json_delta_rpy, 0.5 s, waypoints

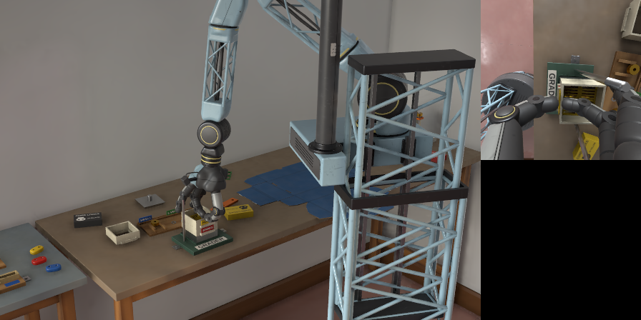R 215 483 95, -2 13 -99, 90 43 3, 4, tips 0 -16 158, 30 97 175, 0 11 159, -30 106 172. Base. Camera -1707 788 1078, 90 -20 -38, -21 -98 0

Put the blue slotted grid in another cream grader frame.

{"arm": {"position": {"x": -0.8, "y": 0.5, "z": -0.7}, "grip": 0.09, "thumb": {"thumb_x": 0.0, "thumb_y": -3.5, "thumb_z": 0.0}, "index": {"index_x": 0.0, "index_y": 26.5, "index_z": -17.5}, "middle": {"middle_x": 0.0, "middle_y": 7.3, "middle_z": 0.9}, "ring": {"ring_x": 0.0, "ring_y": 15.1, "ring_z": -11.4}}}
